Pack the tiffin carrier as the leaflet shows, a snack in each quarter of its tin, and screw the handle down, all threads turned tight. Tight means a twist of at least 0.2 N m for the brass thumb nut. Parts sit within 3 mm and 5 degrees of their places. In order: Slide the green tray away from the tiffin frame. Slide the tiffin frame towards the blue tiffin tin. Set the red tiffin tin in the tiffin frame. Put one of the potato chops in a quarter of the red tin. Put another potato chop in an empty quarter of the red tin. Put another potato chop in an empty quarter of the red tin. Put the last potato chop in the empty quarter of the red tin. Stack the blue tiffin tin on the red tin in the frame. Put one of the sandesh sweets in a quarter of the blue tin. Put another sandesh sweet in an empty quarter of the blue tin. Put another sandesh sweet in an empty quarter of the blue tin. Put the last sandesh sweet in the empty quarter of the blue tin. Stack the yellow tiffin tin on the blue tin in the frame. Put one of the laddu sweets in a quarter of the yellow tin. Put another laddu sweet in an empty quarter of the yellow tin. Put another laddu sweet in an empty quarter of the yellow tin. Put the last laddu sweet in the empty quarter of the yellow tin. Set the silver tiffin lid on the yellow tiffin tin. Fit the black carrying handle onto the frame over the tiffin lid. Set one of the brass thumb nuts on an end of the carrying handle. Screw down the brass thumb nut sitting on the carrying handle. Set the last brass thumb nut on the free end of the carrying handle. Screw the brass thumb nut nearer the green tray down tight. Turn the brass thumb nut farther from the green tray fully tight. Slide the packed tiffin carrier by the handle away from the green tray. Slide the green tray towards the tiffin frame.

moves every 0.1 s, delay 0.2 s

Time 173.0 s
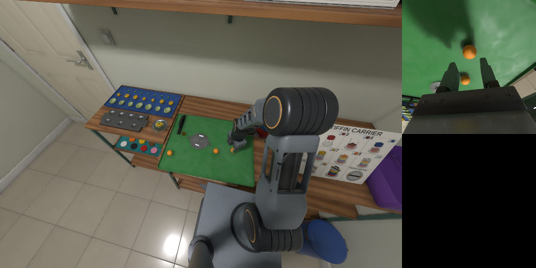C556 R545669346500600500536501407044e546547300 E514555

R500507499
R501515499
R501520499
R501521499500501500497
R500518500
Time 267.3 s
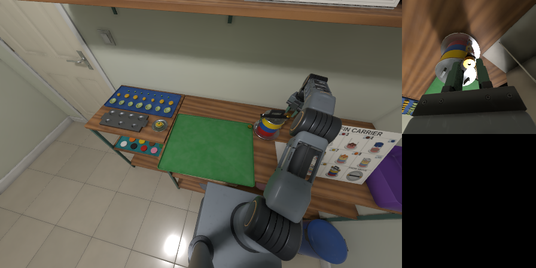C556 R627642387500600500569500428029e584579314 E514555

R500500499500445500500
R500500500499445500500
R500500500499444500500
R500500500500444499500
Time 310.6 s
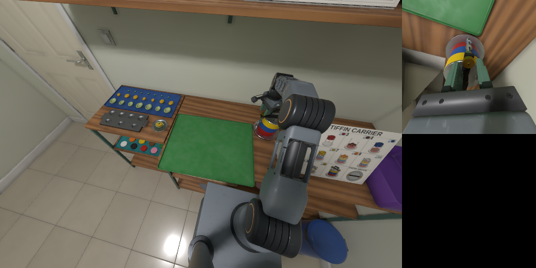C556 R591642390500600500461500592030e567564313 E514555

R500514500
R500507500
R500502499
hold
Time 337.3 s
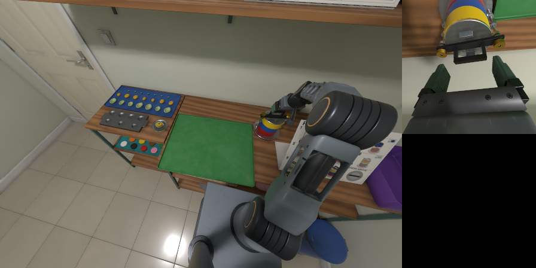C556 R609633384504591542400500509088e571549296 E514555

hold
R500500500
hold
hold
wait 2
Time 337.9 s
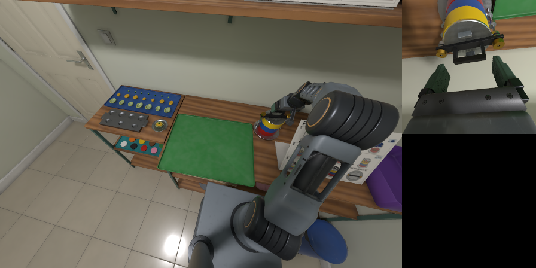C556 R608632384504591542400500510088e571549296 E514555

R500506503
R500512506
R501517509499499501500
R501518509
R501515507
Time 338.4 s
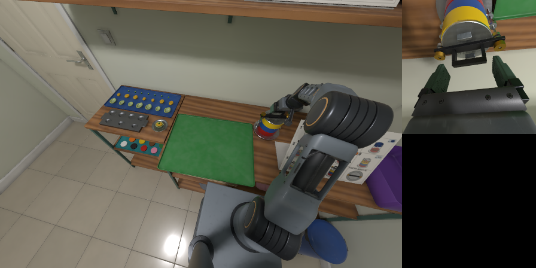C556 R608636386504591542400500510088e571550297 E514555

R500511505
R500506502
hold
hold
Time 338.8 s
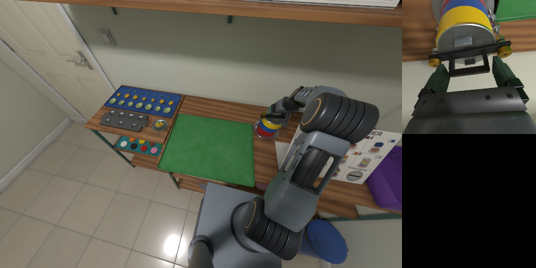C556 R609642389503591541400499509088e573554302 E514555

R500500500500500500460
R500500500500500500460
R500500500500500500460
R500500500
hold
R500500500500500500460
R500500500500500500490
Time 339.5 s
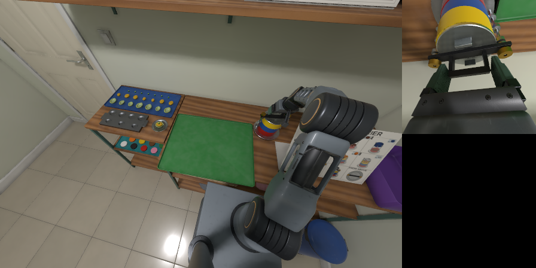C556 R609642389503591541400499509078e573555302 E514555

R500500500500500500490
R500500500500500500490
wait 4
R500499500
R500497500
R500495500
R500493500
R500492500
R500490500
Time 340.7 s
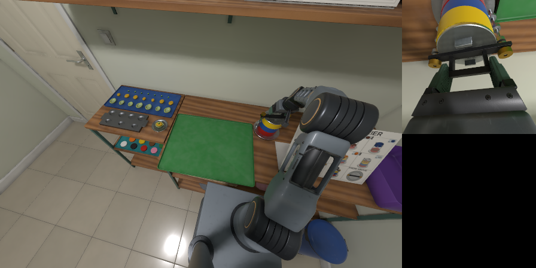C556 R609642389503591541400499509075e573555301 E514555

hold
hold
hold
hold
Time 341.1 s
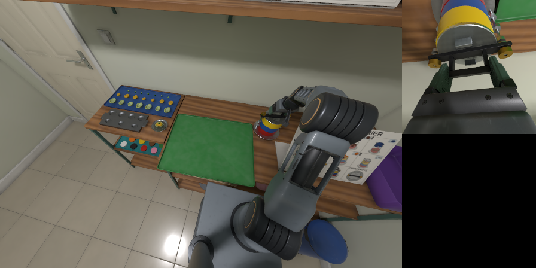C556 R608642389502591540400499509075e573555301 E514555

hold
hold
R501492499
R504492500
R508492502501501499500
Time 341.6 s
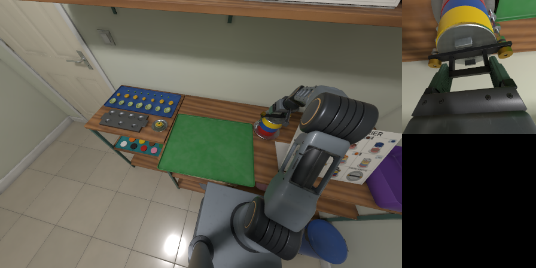C556 R609641389503591541400499509075e573555301 E514555

R512492504501502499500
R514485505
R515485506502501500500
R516488507502502499500
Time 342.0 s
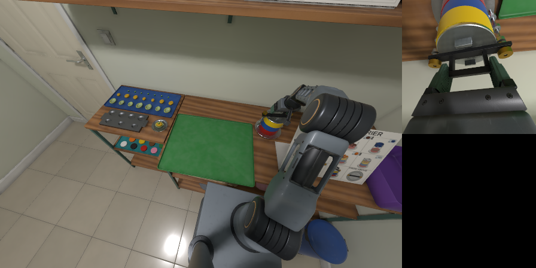C556 R612641390504591541401500510075e574556303 E514555

R517493508
R517492508501502500500
R517491507
R516491507501502499500
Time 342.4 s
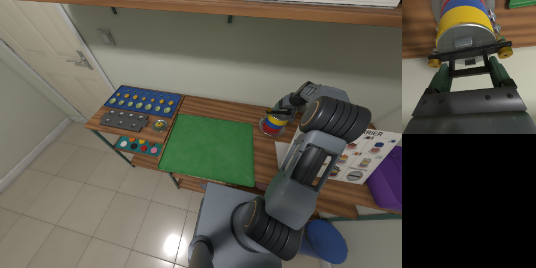C556 R619639394505591541401500512075e577560305 E514555

R516492507501502499500
R516491508
R517491508502502500500
R517491508
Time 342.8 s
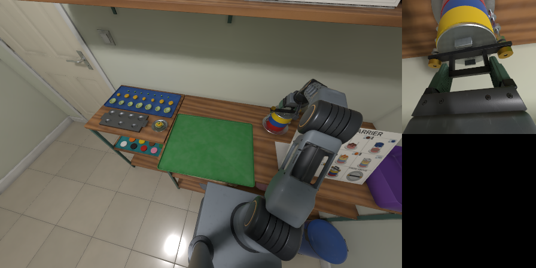C556 R626639398505591540401499515075e581567308 E514555

R516491507502502498500
R515490507
R514490506501502500500
R512491505
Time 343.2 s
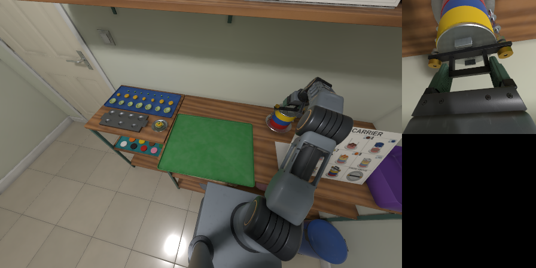C556 R633640402506591541402499517075e585574311 E514555

R509491504
R506491503
R503492501
R501494499
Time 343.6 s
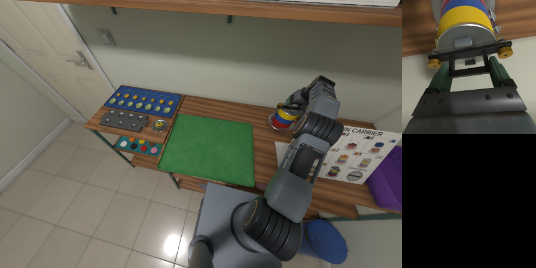C556 R638640404507591540402499519075e588583313 E514555

R500495499
R500496499
R500497500
R499496499
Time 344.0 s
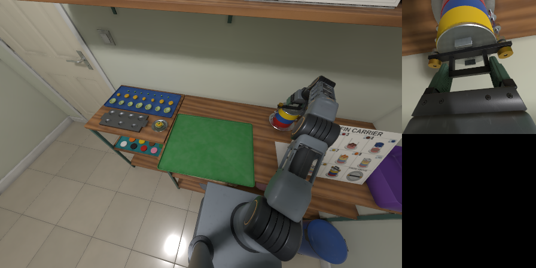C556 R639640405507591541402499519075e589585314 E514555

R499495499
hold
hold
hold
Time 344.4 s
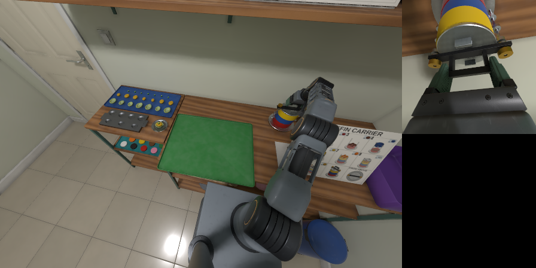C556 R639642406507591541402499519075e589587314 E514555

R500493498
R500494498
R500495498
R499496499
hold
R500497499
R500498499
R500499499
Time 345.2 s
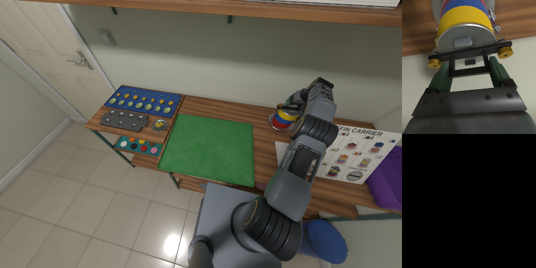C556 R639642406507591541402499519075e589587315 E514555

R500500499
hold
R500501499
R500502499
R500494499
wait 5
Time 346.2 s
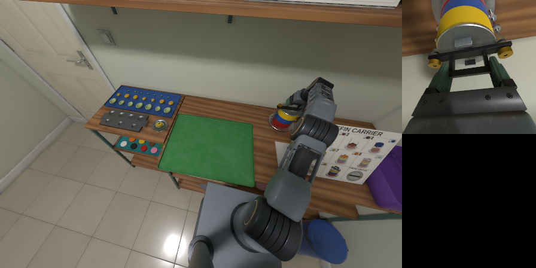C556 R639642406507591541402499519075e589587314 E514555

R500495499
R500502500500501500512
hold
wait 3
R499502500500500500500
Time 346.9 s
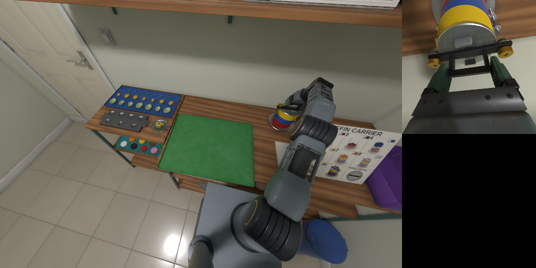C556 R639642406507591541402499519084e589587315 E514555

R500500500
R500490499
R500479499
R498475498
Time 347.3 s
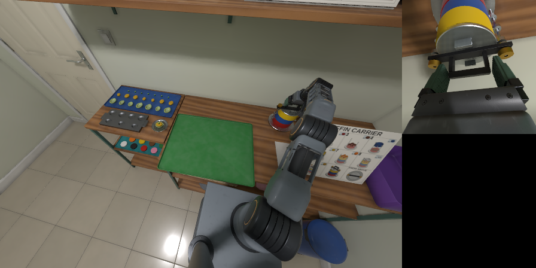C556 R639642406507591541402499519087e589587315 E514555

R494479497499499500460
R485490493499499500460
R476501488500499499460
R473505485500498499500
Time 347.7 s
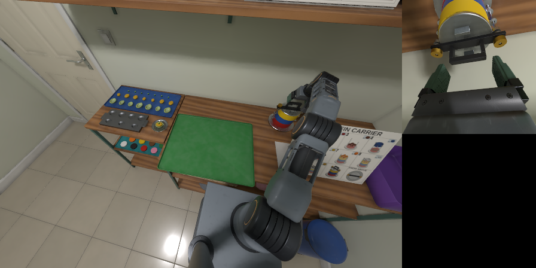C556 R638634405507591541402499519087e588583314 E514555

R476505486499497500460
R478506488497492499460
R476506487496487498460
R467508481496485497467
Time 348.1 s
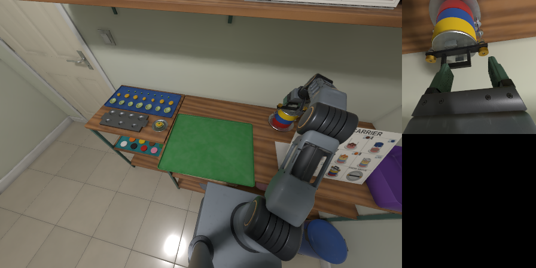C556 R628635400507591541401500516068e582568309 E514555

R456510476496486498500
R447512472496486498500
R443513469496485497500
R441515467495485497500
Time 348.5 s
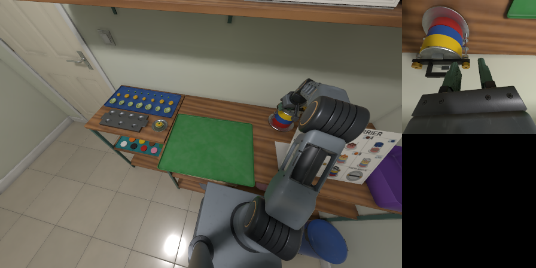C556 R614638392503593537400504497032e575558304 E514555

R441515467495485498500
R442514468495484498500
R442514468495484498500
R441514468496485498500
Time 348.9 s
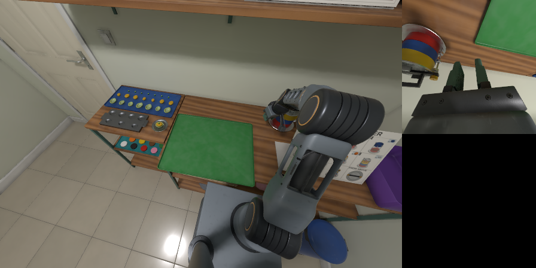C556 R590644378499595532404508474026e565548297 E514555

R441514468496485498500
R441514468495484497500
R441514468495484497500
R441514468495485498500
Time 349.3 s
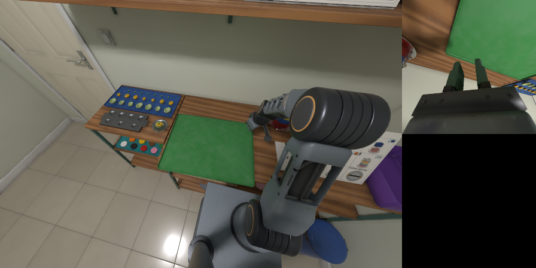C556 R565649364497597526412510453026e555542291 E514555

R441514468496485498500
R441514468496484498500
R441514468496484498500
R441514468495485498500
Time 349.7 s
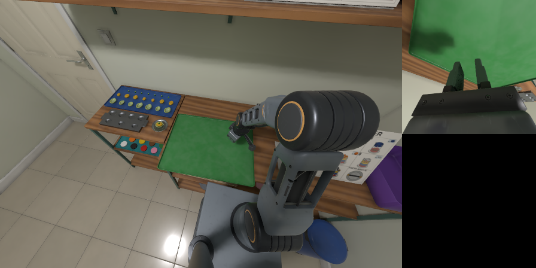C556 R540655350496598519426510433026e545540287 E514555

R441514468495485498500
R441513469495485498500
R443513469496485498500
R450512473496487498500
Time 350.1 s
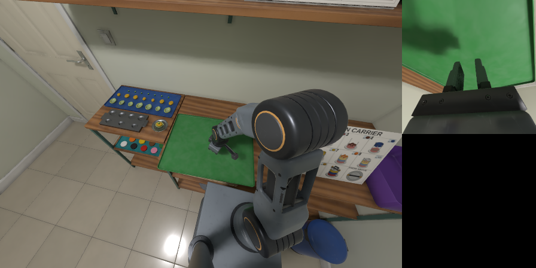C556 R516661336497599512444508418026e535540286 E514555

R459510478497489499500
R471506485497491499500
R480504490497491499500
R478505489497490499500
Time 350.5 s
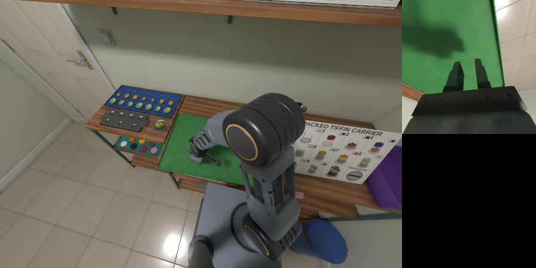C556 R495666324499600506462505408026e523543286 E514555

R472507485497490499500
R465508481498492499500
R463508480498495500500
R471506484499497501500
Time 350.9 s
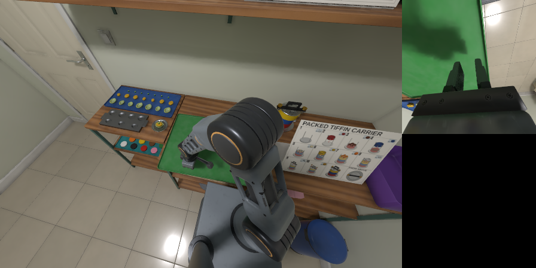C556 R485668318500600502475502403026e516546285 E514555

R482504490499498501500
R492501496
R497500499
hold
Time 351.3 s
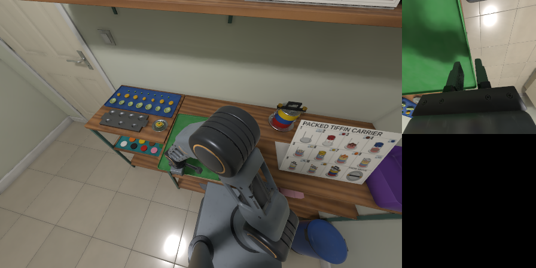C556 R473671312500600500481500402026e509549283 E514555

hold
hold
R500508501
R500517502
R500522502
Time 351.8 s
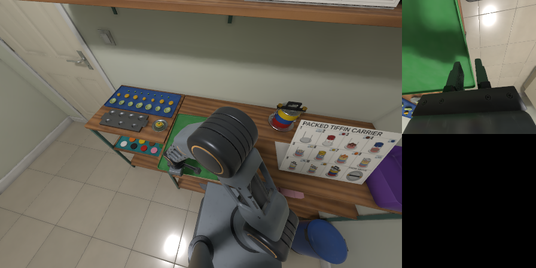C556 R472671311500600500481500402026e509549283 E514555

R501523501
R501520500
R500515500
R500507500
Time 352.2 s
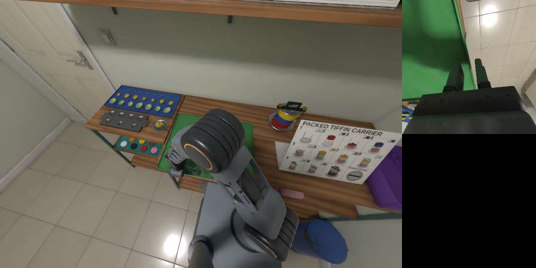C556 R472679312500600500481500402026e504554287 E514555

R500502500
hold
R500500500500500500474
hold
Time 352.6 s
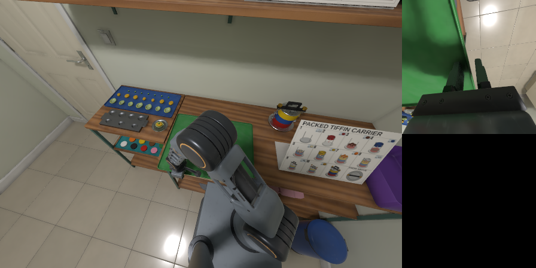C556 R472683312500600500481500402026e502557289 E514555

hold
hold
hold
hold
hold
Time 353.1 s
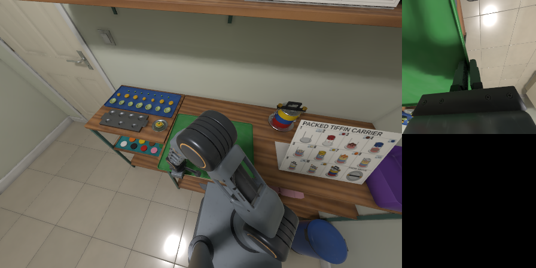C556 R472683312500600500481500402004e502557289 E514555

hold
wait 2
R503500504
R507500509
R513500516
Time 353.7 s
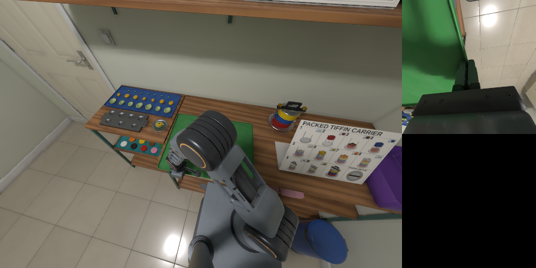C556 R472683312500600500481500402003e502557289 E514555

R518500521
R519500523
R519500523
R519500524
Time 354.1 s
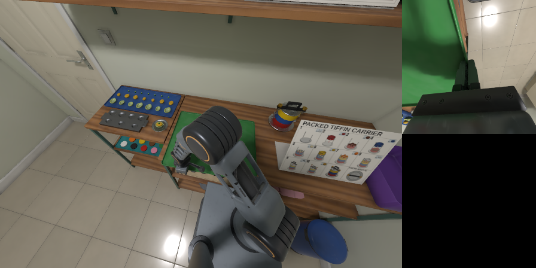C556 R478683319500600500481500402003e505557292 E514555

R519500524
R518500523
R519500523
R519500523
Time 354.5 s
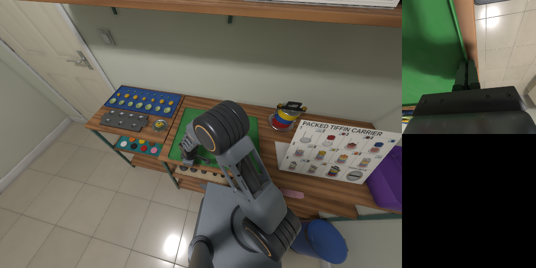C556 R486683329500600500481500402003e510557298 E514555

R519500523
R519500523
R519500523501501500500
R517500521
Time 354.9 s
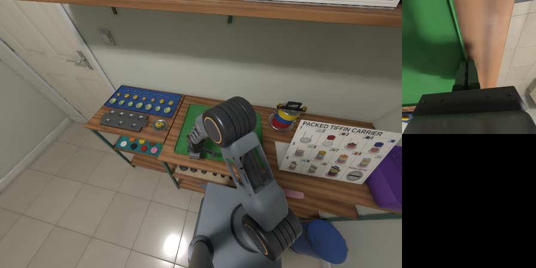C556 R493683338500600499481499402003e515559303 E514555

R514500519
R510500513
R506500508
R503500504
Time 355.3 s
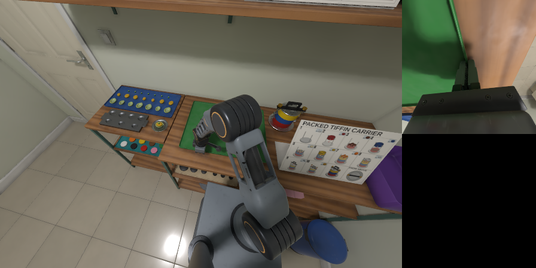C556 R500683346500600500481500402003e520560307 E514555

hold
R501500501
hold
R500500500500500500523
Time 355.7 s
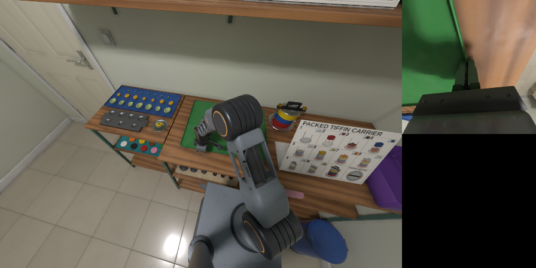C556 R501683348500600500481500402003e521561308 E514555

hold
hold
hold
hold
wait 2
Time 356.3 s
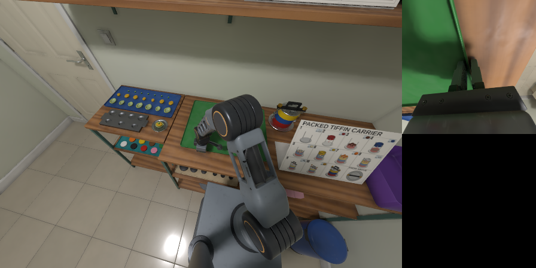C556 R501683348500600500481500402017e521561308 E514555

hold
R500498500
R500491500
R501483500
R501472499
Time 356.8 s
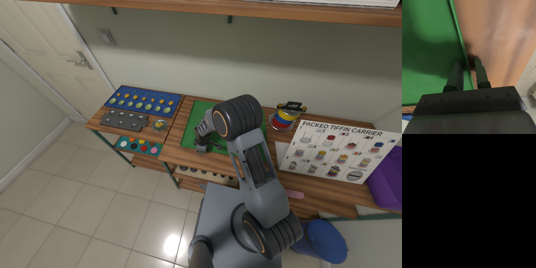C556 R501683348500600500481500402026e521561308 E514555

R502466496500500500540
R506469487500500500540
R511477476500500500540
R516480466500500500540
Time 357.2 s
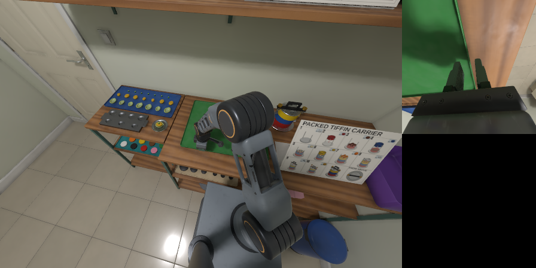C556 R501673347500600500481500402026e524554302 E514555

R519480461500500500540
R519481462500500500540
R516484466499500500540
R511488475499500499540
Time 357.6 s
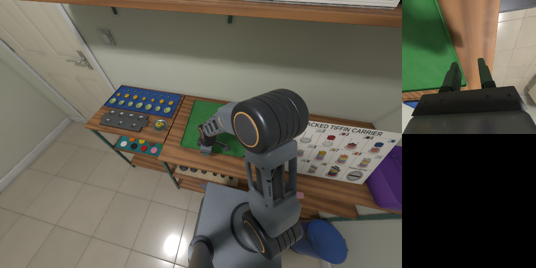C556 R507663334500600501481501402041e529543290 E514555

R507493485500500499535
R504497494
hold
R500500500
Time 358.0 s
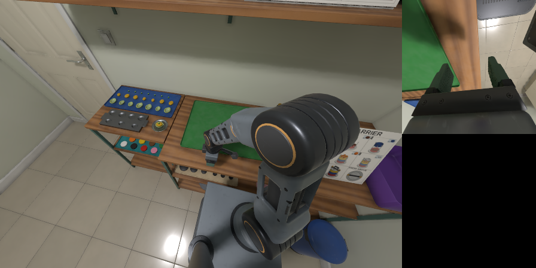C556 R513657324500600501481501402077e534537279 E514555

hold
hold
hold
hold
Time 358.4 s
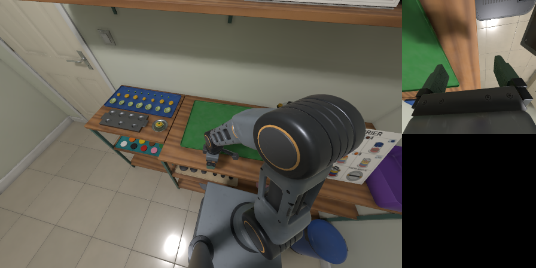C556 R513657323500600501481501402094e535537279 E514555

hold
hold
hold
hold
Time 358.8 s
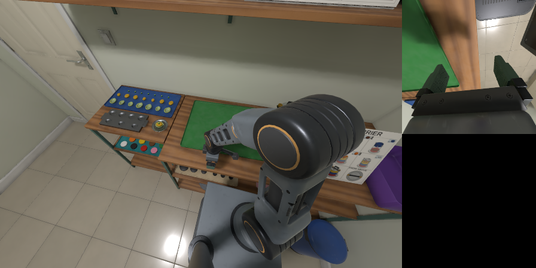C556 R513657323500600501481501402094e534537279 E514555

hold
hold
hold
hold
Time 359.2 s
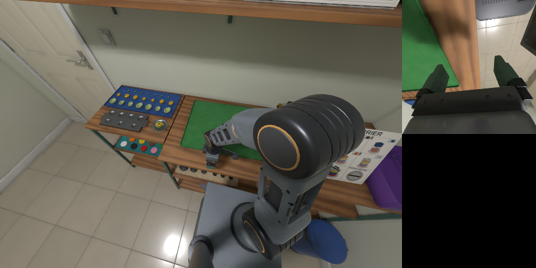C556 R513657323500600500481501402094e534537279 E514555

done
